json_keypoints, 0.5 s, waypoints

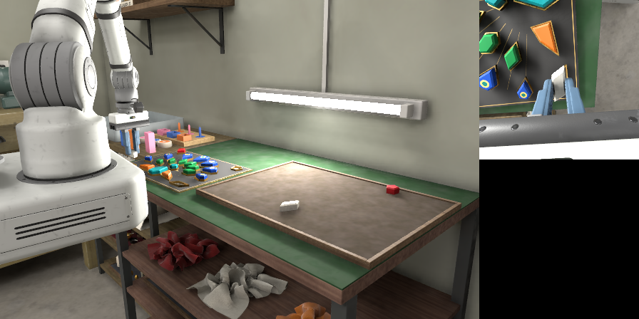R 321 459 59, 0 0 -100, -99 -13 0, 17. Base. Camera -53 -733 355, 53 81 -27, 83 -55 -3
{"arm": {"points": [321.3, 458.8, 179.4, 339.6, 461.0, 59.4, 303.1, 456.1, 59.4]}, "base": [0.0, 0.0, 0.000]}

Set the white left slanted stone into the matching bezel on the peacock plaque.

{"arm": {"points": [316.1, 472.6, 167.5, 330.1, 474.6, 47.5, 302.2, 470.0, 47.5]}, "base": [0.1, 0.0, 0.000]}
